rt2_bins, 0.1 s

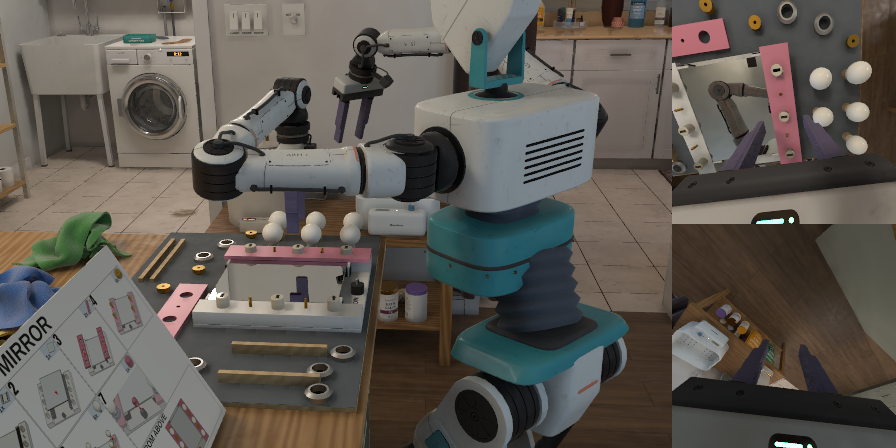R 674 -153 174, 32 -2 -95, 7 100 0, 56. L 363 250 120, 0 0 -100, 70 -71 0, 70. Base. Camera -822 1097 651, 73 -59 -35, -63 -78 -2

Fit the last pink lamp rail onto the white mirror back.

0 128 128 128 128 128 128 143 128 128 128 128 128 128 115 128 128 131
